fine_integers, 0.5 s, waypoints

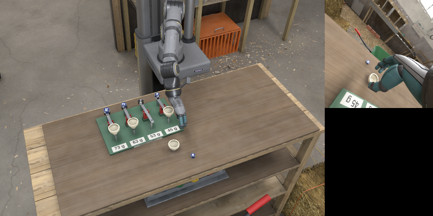R 585 -179 129, 0 2 -100, 99 -11 0, 38, tips 12 14 104, 20 64 105, 5 64 105. Base. Camera 1426 -585 1160, -65 25 -72, 37 93 -1
58471,-17885,12878,-23317,-20840,-220,3751,1249,1394,10437,2047,6401,10540,533,6409,10527,0,0,0

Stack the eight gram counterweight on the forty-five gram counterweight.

68923,-16399,5675,-23434,-20910,-112,3319,1252,1727,10436,2070,6268,10538,534,6195,10527,-1,-5,0
